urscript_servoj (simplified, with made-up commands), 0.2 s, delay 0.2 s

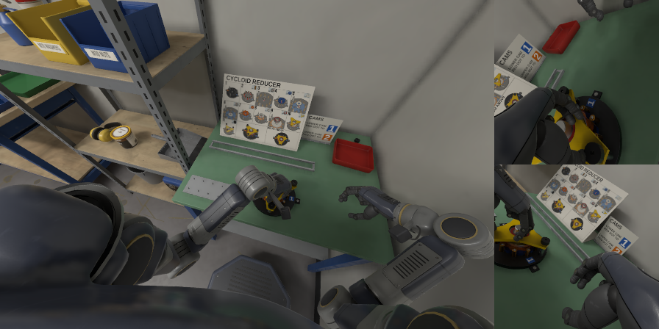R joints 27 9 10 117 47 -107 -40, 390 -240 127, 4 26 -97, 86 48 16, 36, tips 15 21 124, 23 73 125, 6 72 125, -10 40 66, -22 39 59. L joints 4 10 -41 114 6 -84 2, 384 -16 76, 0 1 -100, -79 61 1, 41, tips 6 -16 124, 24 -72 125, 6 -72 125, -10 -40 66, -21 -39 59. Torso joints 631. Base. Head 16 54. Camera 103 21 643, 56 16 -81, 28 -96 0
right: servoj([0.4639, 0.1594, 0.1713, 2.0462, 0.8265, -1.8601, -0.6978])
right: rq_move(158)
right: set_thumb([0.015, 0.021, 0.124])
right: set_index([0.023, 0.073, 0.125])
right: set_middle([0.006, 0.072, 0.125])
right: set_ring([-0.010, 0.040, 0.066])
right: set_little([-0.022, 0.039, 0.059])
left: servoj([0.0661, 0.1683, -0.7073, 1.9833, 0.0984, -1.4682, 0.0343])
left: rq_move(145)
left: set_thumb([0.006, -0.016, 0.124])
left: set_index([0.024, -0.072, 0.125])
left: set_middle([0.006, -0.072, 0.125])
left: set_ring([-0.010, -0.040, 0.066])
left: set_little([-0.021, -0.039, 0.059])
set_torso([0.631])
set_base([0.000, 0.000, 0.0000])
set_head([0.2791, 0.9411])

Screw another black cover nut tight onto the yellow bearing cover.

right: servoj([0.4649, 0.1570, 0.1723, 2.0501, 0.8282, -1.8616, -0.6977])
right: rq_move(159)
right: set_thumb([0.014, 0.021, 0.124])
right: set_middle([0.006, 0.073, 0.125])
right: set_ring([-0.010, 0.040, 0.065])
right: set_little([-0.021, 0.039, 0.059])
left: servoj([0.0251, 0.1601, -0.7335, 1.9954, 0.0592, -1.4703, 0.0923])
left: rq_move(174)
left: set_thumb([0.018, -0.026, 0.124])
left: set_middle([0.006, -0.071, 0.125])
set_base([0.000, 0.000, -0.0005])
